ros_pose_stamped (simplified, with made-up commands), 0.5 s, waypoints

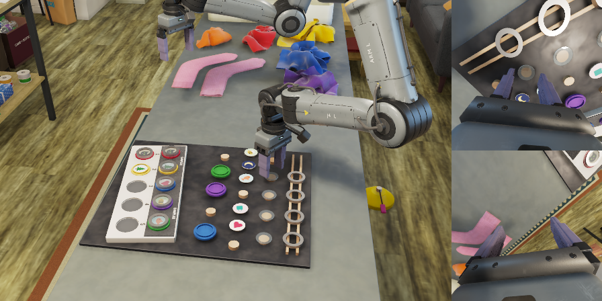R 490 -188 238, 0 0 -100, 57 82 0, 94. L 166 127 49, 0 0 -100, 60 80 1, 50. Base. Camera 120 1257 859, 13 -82 -56, -99 -15 -1
right_pose: {position: {x: 0.4904, y: -0.1880, z: 0.2375}, orientation: {x: -0.301, y: -0.954, z: 0.000, w: 0.001}}
right_gripper: {position: 0.0940}
left_pose: {position: {x: 0.1662, y: 0.1273, z: 0.0488}, orientation: {x: 0.318, y: 0.948, z: 0.003, w: 0.001}}
left_gripper: {position: 0.0495}
base: {forward: 0.0000, left: 0.0000, turn_left: 0.000}

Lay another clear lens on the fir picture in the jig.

right_pose: {position: {x: 0.4903, y: -0.1882, z: 0.2375}, orientation: {x: -0.301, y: -0.954, z: 0.000, w: 0.000}}
left_pose: {position: {x: 0.1654, y: 0.1276, z: 0.0305}, orientation: {x: 0.317, y: 0.948, z: 0.002, w: 0.000}}
base: {forward: 0.0000, left: 0.0001, turn_left: 0.000}
